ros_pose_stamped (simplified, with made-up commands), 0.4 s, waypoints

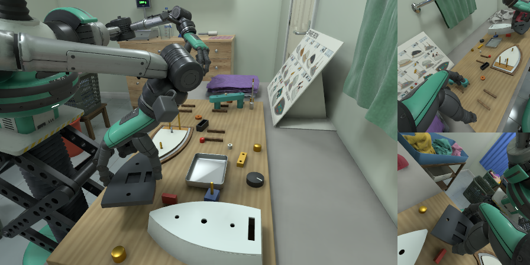R 462 -228 89, -1 1 -100, -96 -27 1, 77, tips 14 1 125, 24 94 126, 7 92 125, -10 43 56, -22 42 51. L 453 310 156, -13 -23 -96, -87 49 0, 82, tips 15 2 125, 23 -95 126, 6 -95 125, -10 -40 66, -21 -39 59. Base. Camera 669 -533 364, -21 85 -48, 98 21 -4
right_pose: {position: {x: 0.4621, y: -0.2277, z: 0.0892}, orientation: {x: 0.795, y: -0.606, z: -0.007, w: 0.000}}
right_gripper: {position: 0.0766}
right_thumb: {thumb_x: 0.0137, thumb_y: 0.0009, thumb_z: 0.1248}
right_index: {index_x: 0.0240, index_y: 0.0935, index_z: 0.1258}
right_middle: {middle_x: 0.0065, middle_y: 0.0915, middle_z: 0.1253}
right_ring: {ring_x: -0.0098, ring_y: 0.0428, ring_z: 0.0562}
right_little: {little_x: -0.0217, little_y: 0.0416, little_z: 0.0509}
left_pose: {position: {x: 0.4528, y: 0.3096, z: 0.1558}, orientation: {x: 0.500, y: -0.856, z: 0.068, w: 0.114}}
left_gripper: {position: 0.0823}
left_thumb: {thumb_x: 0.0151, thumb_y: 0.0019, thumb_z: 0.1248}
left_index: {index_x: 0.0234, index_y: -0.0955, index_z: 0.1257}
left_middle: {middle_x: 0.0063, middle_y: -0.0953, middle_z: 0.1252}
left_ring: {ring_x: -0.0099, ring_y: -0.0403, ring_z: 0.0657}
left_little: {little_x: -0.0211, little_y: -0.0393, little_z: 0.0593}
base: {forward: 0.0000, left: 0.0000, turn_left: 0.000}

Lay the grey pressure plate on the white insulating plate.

right_pose: {position: {x: 0.4606, y: -0.1973, z: 0.0892}, orientation: {x: 0.892, y: -0.452, z: -0.009, w: 0.002}}
right_gripper: {position: 0.0622}
right_thumb: {thumb_x: 0.0176, thumb_y: 0.0459, thumb_z: 0.1188}
right_index: {index_x: 0.0225, index_y: 0.0718, index_z: 0.1257}
right_middle: {middle_x: 0.0057, middle_y: 0.0685, middle_z: 0.1214}
right_ring: {ring_x: -0.0099, ring_y: 0.0430, ring_z: 0.0561}
right_little: {little_x: -0.0213, little_y: 0.0412, little_z: 0.0517}
left_pose: {position: {x: 0.4530, y: 0.3092, z: 0.1558}, orientation: {x: 0.495, y: -0.859, z: 0.067, w: 0.114}}
left_gripper: {position: 0.0822}
left_thumb: {thumb_x: 0.0153, thumb_y: 0.0026, thumb_z: 0.1239}
left_index: {index_x: 0.0234, index_y: -0.0959, index_z: 0.1253}
left_middle: {middle_x: 0.0063, middle_y: -0.0957, middle_z: 0.1251}
left_ring: {ring_x: -0.0100, ring_y: -0.0413, ring_z: 0.0651}
left_little: {little_x: -0.0207, little_y: -0.0393, little_z: 0.0593}
base: {forward: 0.0003, left: -0.0007, turn_left: -0.001}
